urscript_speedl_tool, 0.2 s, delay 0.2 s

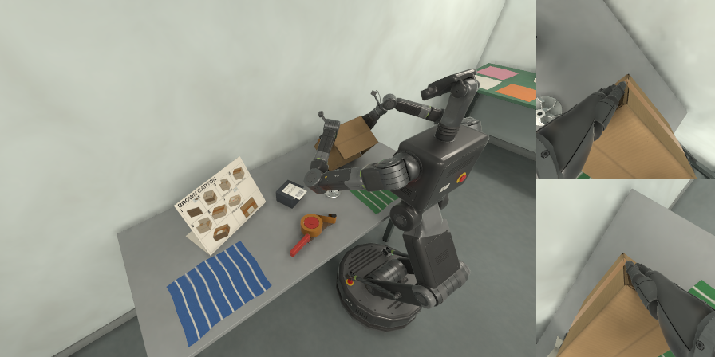R 451 842 1340, -87 40 -27, 19 80 57, 30, tips 55 104 74, 27 144 97, 5 153 102, -17 145 97, -40 123 85. L 320 845 1262, 66 40 63, 59 -80 -12, 29, tips 56 -104 74, 27 -144 97, 4 -153 101, -18 -144 97, -40 -123 85. Base. Camera 1876, -5 67 74, 100 8 0

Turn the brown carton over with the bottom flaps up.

speedl(in_tool([0.028, 0.044, 0.021, 0.03, -0.22, 0.45]), a=5) # right
rq_move(178) # right
set_thumb([0.001, -0.001, -0.004]) # right
set_index([-0.004, 0.006, -0.008]) # right
set_middle([0.000, 0.001, -0.005]) # right
set_ring([0.000, 0.000, 0.000]) # right
set_little([0.000, 0.000, 0.000]) # right
speedl(in_tool([0.028, -0.040, 0.024, 0.01, -0.20, -0.42]), a=5) # left
rq_move(178) # left
set_thumb([0.000, 0.000, 0.000]) # left
set_index([-0.005, -0.003, -0.002]) # left
set_middle([-0.002, -0.005, -0.002]) # left
set_ring([0.000, 0.000, 0.000]) # left
set_little([0.000, 0.000, 0.000]) # left
set_base([0.000, 0.000, 0.00])
